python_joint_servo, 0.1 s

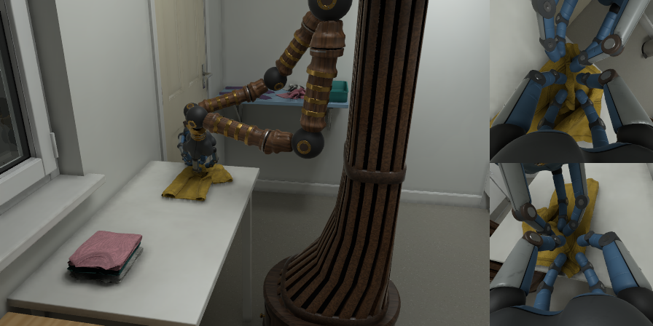R joints 41 35 -74 61 95 -79 42, 614 -41 836, -25 82 -52, 69 -23 -69, 35, tips 0 -29 179, 29 0 178, 0 25 178, -29 0 179. L joints -8 0 -3 102 28 -87 102, 568 8 842, 13 -50 -86, -7 -87 50, 33, tips 0 26 179, 26 0 179, 0 -26 179, -26 0 179. Torso joints 509. Base. Camera 82 1592 1521, 17 -91 -38, -98 -18 -1
right.servo_j([0.707, 0.609, -1.298, 1.063, 1.659, -1.382, 0.734])
right.gripper.move(0.035)
right.move_thumb(0.000, -0.029, 0.179)
right.move_index(0.029, 0.000, 0.178)
right.move_middle(0.000, 0.025, 0.178)
right.move_ring(-0.029, 0.000, 0.179)
left.servo_j([-0.148, 0.007, -0.053, 1.774, 0.484, -1.521, 1.778])
left.gripper.move(0.033)
left.move_thumb(0.000, 0.026, 0.179)
left.move_index(0.026, 0.000, 0.179)
left.move_middle(0.000, -0.026, 0.179)
left.move_ring(-0.026, 0.000, 0.179)
torso.move(0.509)
base.move(0.000, 0.000, 0.000)

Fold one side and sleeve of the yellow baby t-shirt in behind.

right.servo_j([0.693, 0.612, -1.291, 1.038, 1.671, -1.386, 0.722])
right.gripper.move(0.053)
right.move_index(0.028, 0.000, 0.179)
right.move_middle(-0.003, 0.044, 0.183)
left.servo_j([-0.133, 0.037, -0.037, 1.727, 0.561, -1.573, 1.789])
left.move_thumb(0.000, 0.027, 0.179)
left.move_index(0.027, 0.000, 0.179)
left.move_middle(0.000, -0.027, 0.179)
